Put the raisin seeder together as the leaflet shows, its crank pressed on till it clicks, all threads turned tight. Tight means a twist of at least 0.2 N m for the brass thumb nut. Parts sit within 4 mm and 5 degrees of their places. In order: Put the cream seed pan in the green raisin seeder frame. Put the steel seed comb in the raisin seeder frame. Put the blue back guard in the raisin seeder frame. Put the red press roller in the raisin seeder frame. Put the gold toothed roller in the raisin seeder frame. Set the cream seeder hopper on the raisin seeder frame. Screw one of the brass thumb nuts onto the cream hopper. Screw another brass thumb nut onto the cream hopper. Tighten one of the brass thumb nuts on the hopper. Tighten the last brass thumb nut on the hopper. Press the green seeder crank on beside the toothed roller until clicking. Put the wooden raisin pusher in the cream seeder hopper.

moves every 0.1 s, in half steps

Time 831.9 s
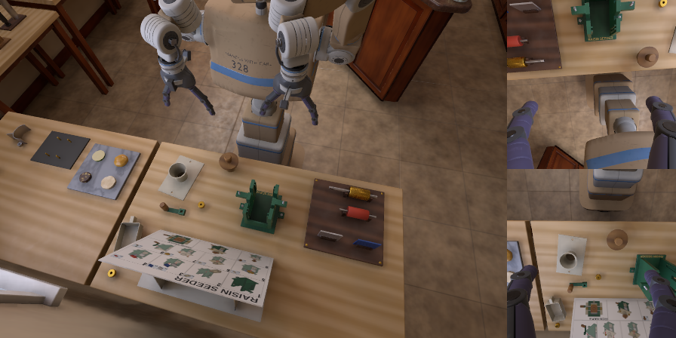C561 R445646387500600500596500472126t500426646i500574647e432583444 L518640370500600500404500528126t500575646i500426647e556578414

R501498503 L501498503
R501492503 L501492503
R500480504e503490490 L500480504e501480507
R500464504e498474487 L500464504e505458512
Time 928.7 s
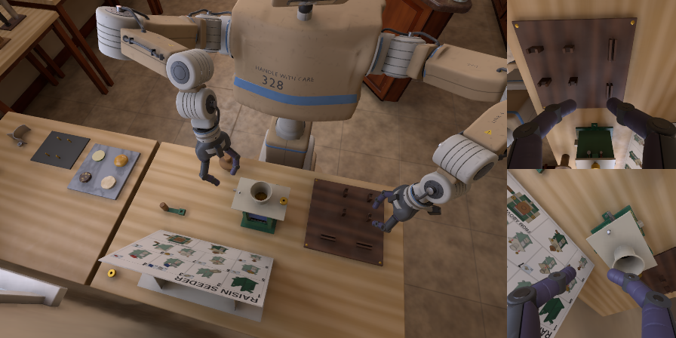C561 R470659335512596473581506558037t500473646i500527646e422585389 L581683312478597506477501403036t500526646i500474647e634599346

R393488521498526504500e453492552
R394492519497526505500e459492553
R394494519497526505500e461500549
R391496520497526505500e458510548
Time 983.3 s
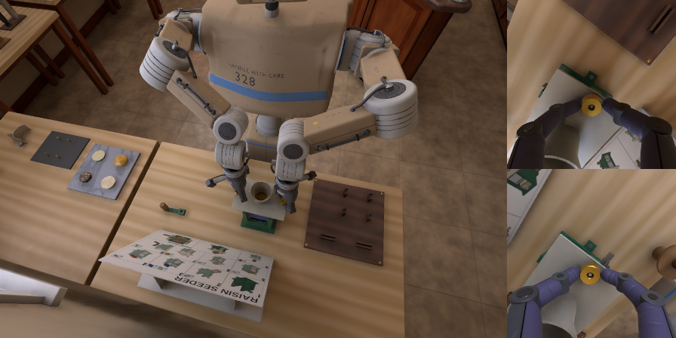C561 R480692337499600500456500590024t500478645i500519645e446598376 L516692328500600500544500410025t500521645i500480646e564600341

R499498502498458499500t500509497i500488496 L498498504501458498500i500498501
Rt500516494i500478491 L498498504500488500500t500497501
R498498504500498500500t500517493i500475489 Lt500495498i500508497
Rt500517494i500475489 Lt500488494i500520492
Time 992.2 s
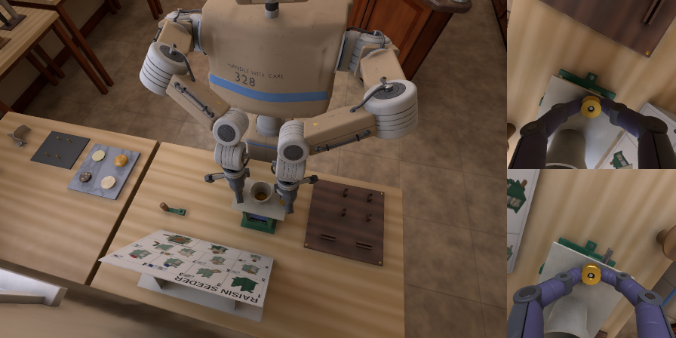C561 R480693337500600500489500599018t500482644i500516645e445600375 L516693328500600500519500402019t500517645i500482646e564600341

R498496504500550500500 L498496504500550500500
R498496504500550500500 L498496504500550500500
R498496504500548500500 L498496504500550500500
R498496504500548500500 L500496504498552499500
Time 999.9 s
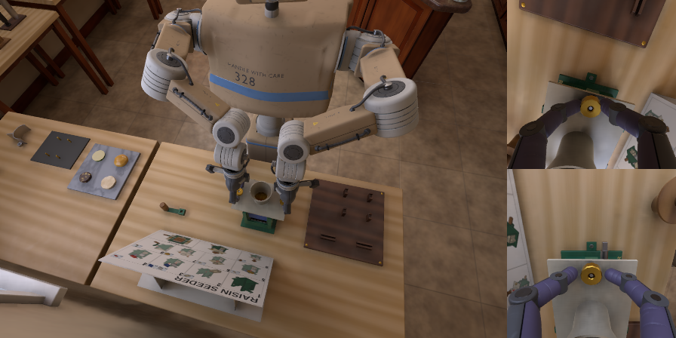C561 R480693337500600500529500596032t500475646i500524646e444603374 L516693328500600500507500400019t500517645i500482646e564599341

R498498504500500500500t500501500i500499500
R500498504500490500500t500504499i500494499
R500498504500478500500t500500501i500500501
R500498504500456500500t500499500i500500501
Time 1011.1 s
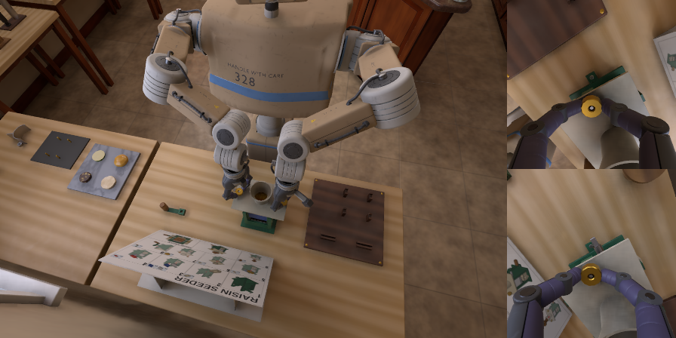C561 R480693337500600500575500566018t500482644i500517645e443605373 L516693328499600500430500428018t500518644i500483645e562595343

L501496503500516500500
R498496504500506500500
R498496504500504500500
hold
Rt500526487i500462477 Lt500474487i500538478
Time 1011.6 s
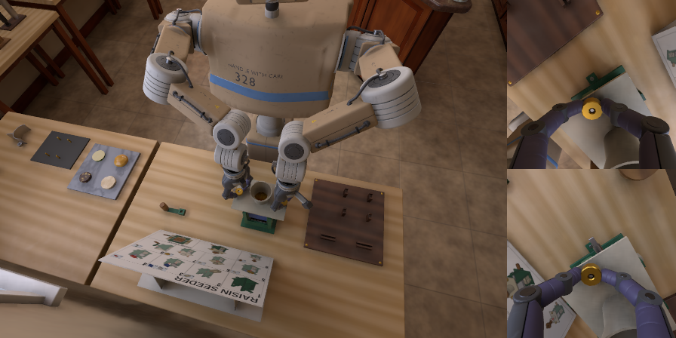C561 R480693337500600500577500564018t500482644i500517645e444605373 L516693327500600500427500432018t500518644i500484645e562594343

Rt500509497i500485495 Lt500491497i500514495
Rt500499500i500501500 Lt500501500i500499500
Rt500497500i500503500 L496496507t500503500i500497500
Lt500503500i500497500
Rt500499500
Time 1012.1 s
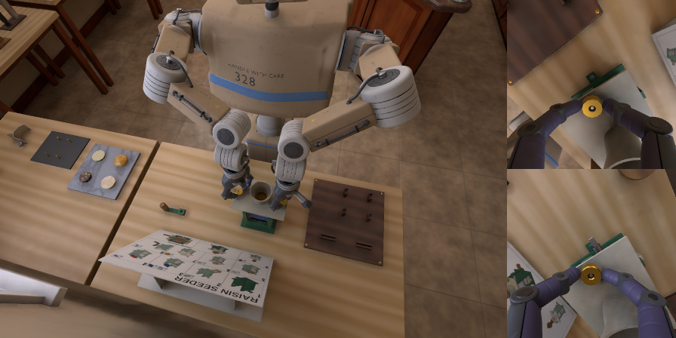C561 R480693337500600500578500563025t500479645i500520646e444605373 L516693328500600500427500432025t500522645i500480646e562594343

Rt500499500
hold
R500496504t500501500 L499496502t500499500
R500488504 L499492502
R498480504t500501500i500502500 L501484503
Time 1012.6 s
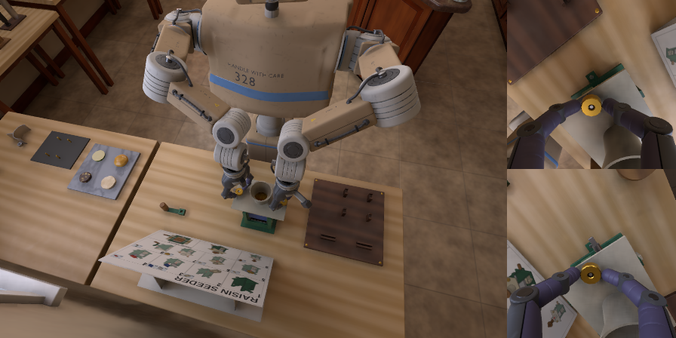C561 R480692337500600500578500563025t500478645i500520645e444604373 L516692328500600501427500432025t500521645i500480646e561594344

R498466504 L500472504
R494456503500498500500t500498500i500503500 L500462504
R478460502501492503500t500496501i500504501 L501450503t500502500i500498500
R459476500502486505500t500496501e491474509 L499440502t500503501i500497501
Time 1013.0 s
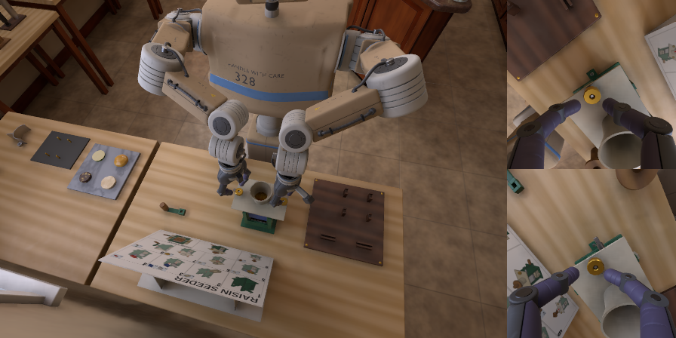C561 R477684337498600500575501566030t500476645i500523646e443600375 L516683328500600500427500432027t500522645i500479646e563589345

R434502500502480508500t500497501i500503501e481484505 L498442504
R414522498504474509500 L498450504t500502501i500497501
R403538497506470510500t500499500 L498460504
R400546495505468512500t500499500 L499470502t500501500
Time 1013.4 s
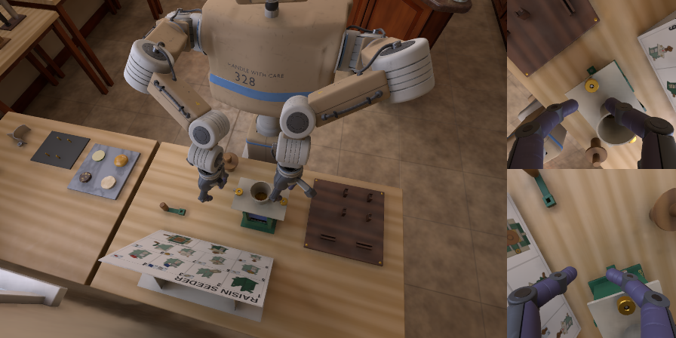C561 R458690335491600503561503580034t500474646i500525646e436598375 L516674328500600500427500432032t500524646i500476647e564584349

R402550496505466512500 L501484503
R406552496507468513500
R408556497507468513500e478548490
R413560496508468511500e478558490
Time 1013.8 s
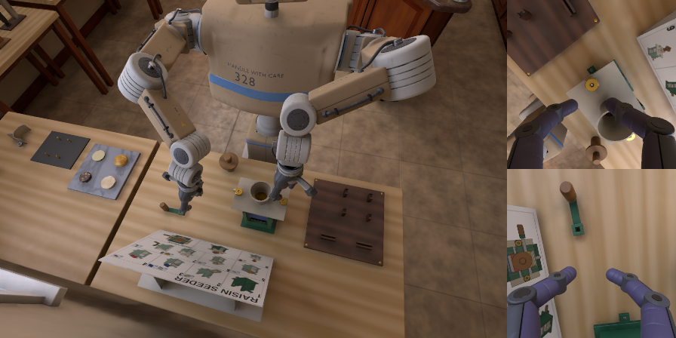C561 R438702333482598504539503592035t500474646i500525646e430605374 L516673328500600500427500432033t500525646i500476647e564583349

R421560498508470511500e487564491
R435556498506474510500e490562492
R454542500505480507500e499546493
R474526502503488504500e504530497
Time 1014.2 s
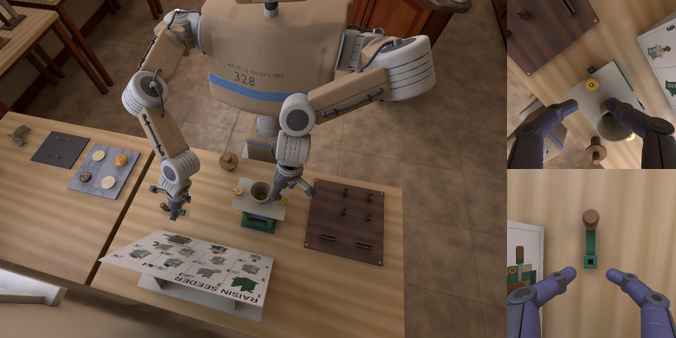C561 R425714332475597506523500597035t500474646i500525646e427616372 L515673328500600500427500432033t500525646i500476647e564582349

R489512503501494503500
hold
hold
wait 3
R503498504 L502498501
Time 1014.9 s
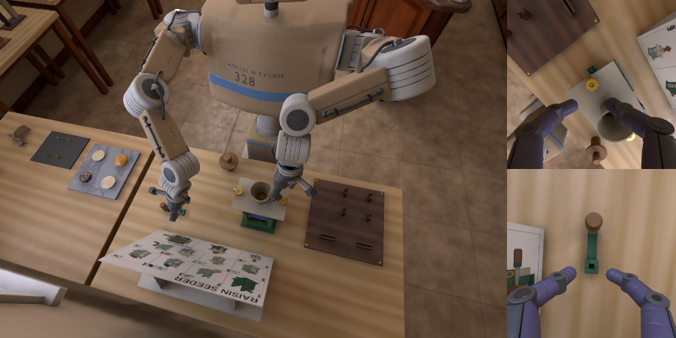C561 R424715332475597505521500598035t500474646i500525646e427618372 L516673328500600500427500432033t500525646i500476647e564583349

hold
hold
hold
R500504504
R500510504
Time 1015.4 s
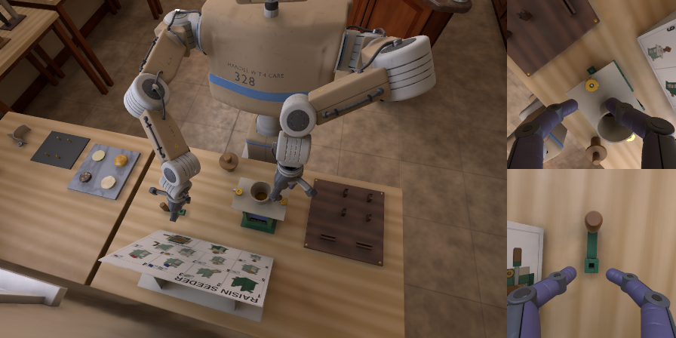C561 R424715332475597506521500598035t500474646i500525646e428619372 L516673328500600501427500432033t500525646i500476647e564583349

R500522504e505532498
R500530504e505542498
R499534506e509538500
R498530504e512534500
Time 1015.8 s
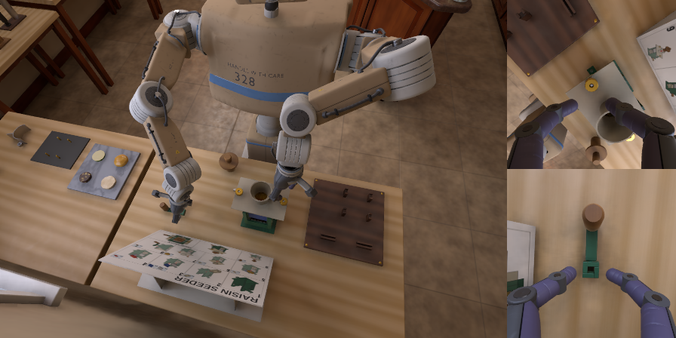C561 R424722332475597506521500598035t500474646i500525646e428625372 L516673328500600500427500432033t500525646i500476647e564583349

R500520504e509526500
R500510504e505518503
Re504514502
hold
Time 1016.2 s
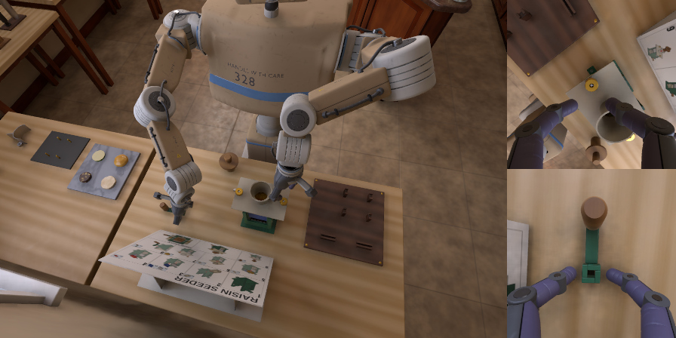C561 R424725332475597505521500598035t500474646i500525646e428629372 L516673328500600500427500432033t500525646i500476647e564583349

hold
Rt500505500i500496500
hold
Ri500495500
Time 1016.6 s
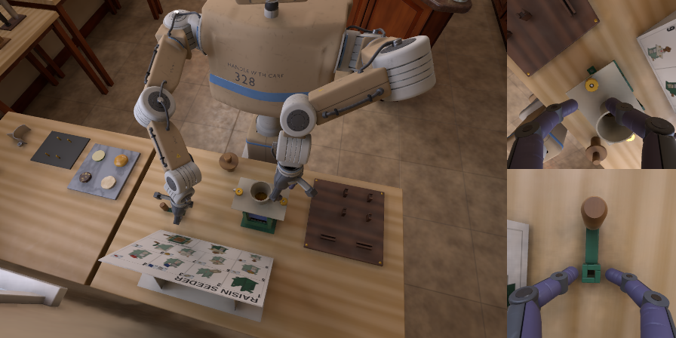C561 R424725332475597506521500598030t500477646i500524646e428629372 L516673328500600500427500432033t500525646i500476647e564583349

Rt500505500i500495500
Ri500496500
Rt500504500i500496500
Rt500505500i500496500
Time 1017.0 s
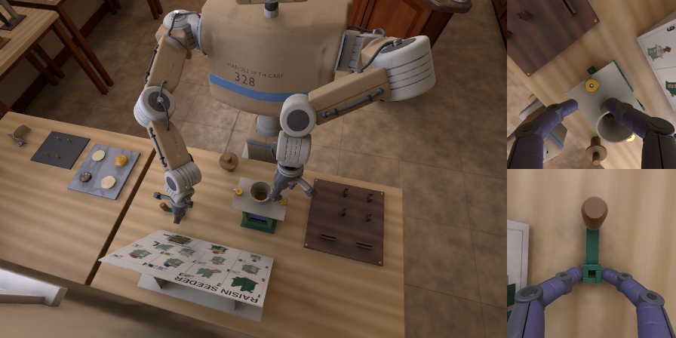C561 R424725332474597505521500598020t500482646i500519647e428629372 L516673328500600500427500432033t500525646i500476647e564583349

Ri500495500
Rt500506498i500491497
Rt500519490i500470485
Rt500532481i500455469
Rt500533480i500454467
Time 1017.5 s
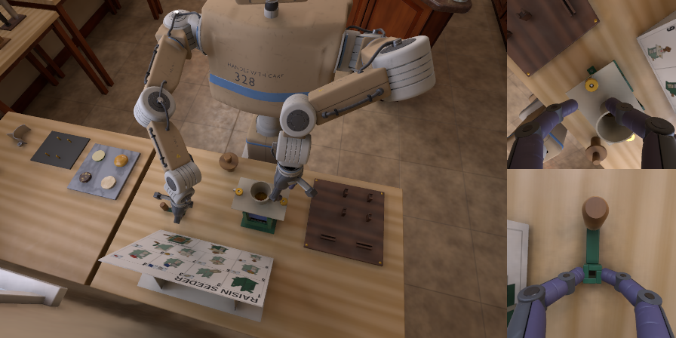C561 R424725332475597505521500598015t500485645i500517646e428629372 L516673328500600501427500432033t500525646i500476647e564583349

Rt500527485i500459475
Rt500521489i500467482
Rt500515494i500474489
hold
Ri500474488
hold
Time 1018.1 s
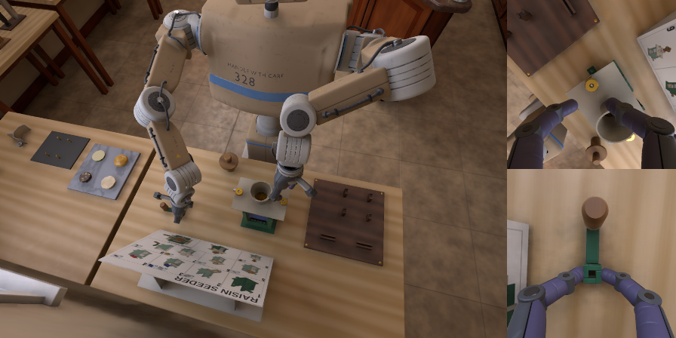C561 R424725332475597505521500598016t500484645i500517646e428629372 L516673328500600500427500432033t500525646i500476647e564583349

R500490504
R500480504
R503466506498500495500
R508456507496500486500
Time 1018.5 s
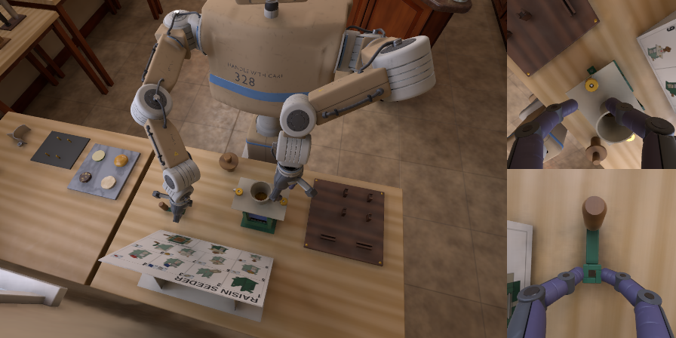C561 R424722332476597505521500598016t500484645i500517646e426626373 L516673328500600501427500432033t500525646i500476647e564583349

R515450510493500471500
R524450515489500457500t500519491i500472486
R533456518486502447500t500522489i500467482
R543464521485502439500t500526487i500463478
